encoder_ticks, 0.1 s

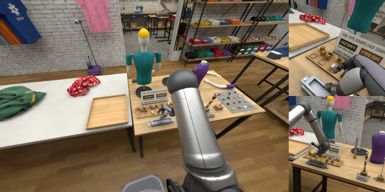R joints 119 5 -31 109 -71 66 73, 462 -229 80, -3 54 -84, 100 6 0, 17, tips 13 19 105, 13 60 106, 6 36 62, -8 34 55. Torso joints 788. Camera 129 -23 663, 67 -19 -72, -27 -96 0
3401,2102,1690,3292,1241,2794,2879,17,13,19,105,13,60,106,6,36,62,-8,34,55,788

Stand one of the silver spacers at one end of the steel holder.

3385,2082,1661,3234,1166,2802,2856,18,13,18,105,13,61,106,6,36,62,-8,34,56,788
